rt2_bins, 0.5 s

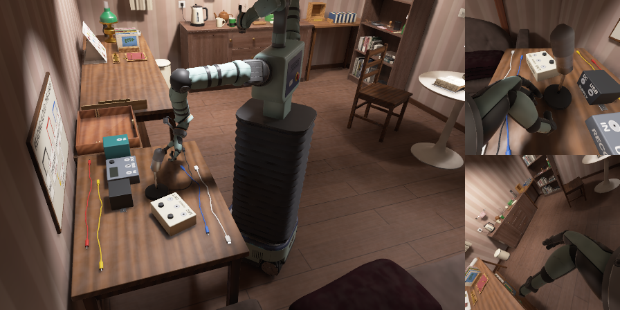R 396 -361 525, 90 -32 -28, -42 -80 -43, 81, tips 13 -10 103, 18 89 104, 3 90 105. L 325 488 123, 48 50 -72, 83 -51 20, 18, tips 13 -18 90, 14 -61 92, 5 -36 62. Base. Camera -473 1535 998, 34 -76 -55, -90 -43 4

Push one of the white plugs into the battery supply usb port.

0 128 128 128 128 128 128 0 128 128 128 128 128 128 128 128 128 106 173 94 166 141 135 196 128 128 128 128 128 128 128 128 128 128 128 128
